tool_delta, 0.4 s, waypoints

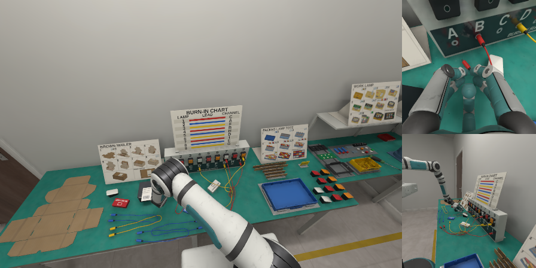R -187 953 592, 15 61 77, 48 64 -60, 20, tips 0 -16 146, 16 -5 147, 10 13 146, 12 -17 93, -16 -5 147. Base. Camera 1009, 0 64 77, 100 0 0

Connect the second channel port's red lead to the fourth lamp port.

R498507549498502502499t500500500i501500500m500500500r500499500l500500500 B500500500
